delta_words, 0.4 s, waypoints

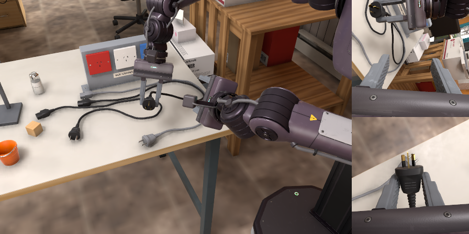R -85 602 780, -15 90 -41, -99 -16 3, 32. L 53 485 663, -33 36 87, 33 -82 46, 62. Camera 744, -1 65 76, 100 1 0

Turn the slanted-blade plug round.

R right 55 up 37 away 21 tipnear 3 ccw 14 tipleft 4 close 32 L left 40 down 47 away 58 tipaway 11 ccw 1 tipright 7
